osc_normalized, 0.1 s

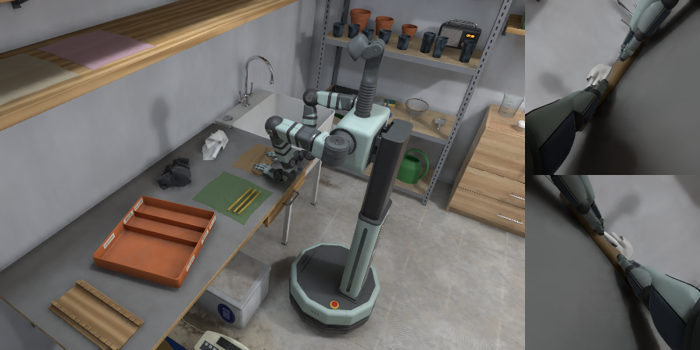R 463 -64 816, 43 9 -90, 88 18 44, 25, tips 47 87 63, 22 121 80, 4 129 85, -15 122 82. L 459 73 816, 40 -9 -91, -89 18 -41, 25, tips 46 -87 62, 22 -120 80, 3 -128 86, -15 -122 82. Base. Camera -305 1377 2039, 41 -67 -62, -84 -54 3

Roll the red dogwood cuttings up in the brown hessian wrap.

[-0.025, -0.001, -0.001, 0.000, 0.000, 0.000, 0.37, 0.000, 0.000, 0.000, 0.000, 0.000, 0.000, 0.000, 0.000, 0.000, 0.000, 0.000, 0.000, -0.029, 0.001, -0.002, 0.000, 0.000, 0.000, 0.38, 0.000, 0.000, 0.000, 0.000, 0.000, 0.000, 0.000, 0.000, 0.000, 0.000, 0.000, 0.000, 0.000, 0.000, 0.000]
